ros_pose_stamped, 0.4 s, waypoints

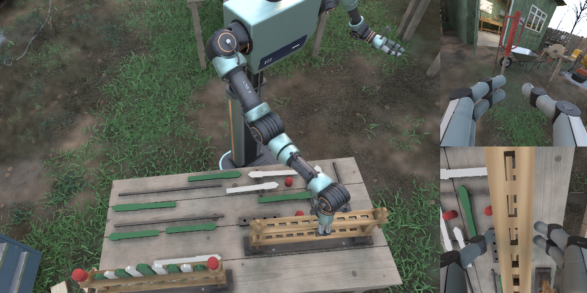R 637 -232 247, -4 3 -100, 87 -50 -5, 59, tips 0 -38 145, 12 38 147, -12 38 147. L 227 742 258, 94 28 -19, 32 -91 24, 24, tips 0 21 146, 12 -20 147, -12 -20 146. Base. Camera 799 -676 1323, -50 26 -82, 56 83 -8
right_pose: {position: {x: 0.6373, y: -0.2318, z: 0.2465}, orientation: {x: -0.865, y: -0.501, z: 0.013, w: 0.022}}
right_gripper: {position: 0.0587}
right_thumb: {thumb_x: 0.0000, thumb_y: -0.0381, thumb_z: 0.1449}
right_index: {index_x: 0.0115, index_y: 0.0378, index_z: 0.1465}
right_middle: {middle_x: -0.0115, middle_y: 0.0376, middle_z: 0.1465}
left_pose: {position: {x: 0.2265, y: 0.7418, z: 0.2582}, orientation: {x: -0.743, y: -0.206, z: -0.637, w: 0.014}}
left_gripper: {position: 0.0239}
left_thumb: {thumb_x: 0.0000, thumb_y: 0.0211, thumb_z: 0.1455}
left_index: {index_x: 0.0115, index_y: -0.0198, index_z: 0.1467}
left_middle: {middle_x: -0.0115, middle_y: -0.0200, middle_z: 0.1463}
base: {forward: 0.0000, left: 0.0000, turn_left: 0.000}

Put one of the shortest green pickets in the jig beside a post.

right_pose: {position: {x: 0.6373, y: -0.2318, z: 0.2493}, orientation: {x: -0.865, y: -0.501, z: 0.012, w: 0.022}}
right_gripper: {position: 0.0644}
right_thumb: {thumb_x: 0.0000, thumb_y: -0.0413, thumb_z: 0.1459}
right_index: {index_x: 0.0115, index_y: 0.0406, index_z: 0.1465}
right_middle: {middle_x: -0.0115, middle_y: 0.0405, middle_z: 0.1465}
left_pose: {position: {x: 0.2261, y: 0.7420, z: 0.2581}, orientation: {x: -0.743, y: -0.206, z: -0.637, w: 0.013}}
left_gripper: {position: 0.0245}
left_thumb: {thumb_x: 0.0000, thumb_y: 0.0212, thumb_z: 0.1455}
left_index: {index_x: 0.0115, index_y: -0.0202, index_z: 0.1468}
left_middle: {middle_x: -0.0115, middle_y: -0.0201, middle_z: 0.1463}
